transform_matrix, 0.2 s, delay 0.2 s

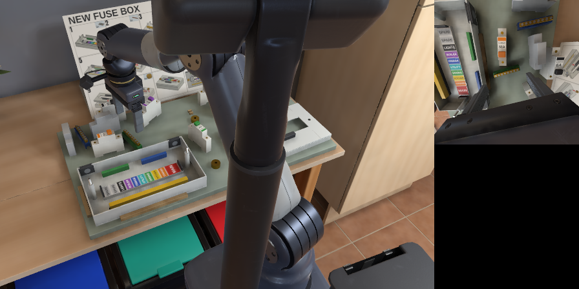R 541 196 110, 0 0 -100, 94 33 0, 85. Camera -290 292 806, 66 -28 -70, -36 -93 3
matrix: -0.332 0.943 0.000 0.541 0.943 0.332 -0.003 0.196 -0.003 -0.001 -1.000 0.110; gripper: 0.085

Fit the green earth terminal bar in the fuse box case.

matrix: -0.331 0.944 0.000 0.540 0.944 0.331 -0.004 0.197 -0.004 -0.001 -1.000 0.084
